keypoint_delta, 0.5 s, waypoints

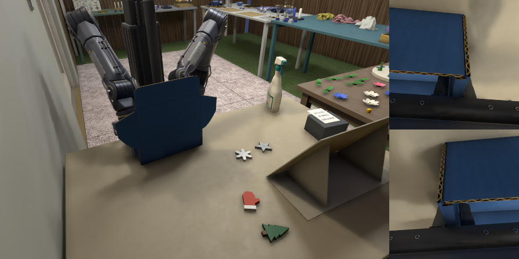R -224 539 676, 20 89 -42, 88 2 47, 15. L -16 538 787, 23 88 -42, 89 -1 46, 16. Base. Camera 1186, -1 55 83, 100 2 0

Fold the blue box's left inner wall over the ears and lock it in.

R497502501488496490509497499 L500500499514497507494499496 B500500500
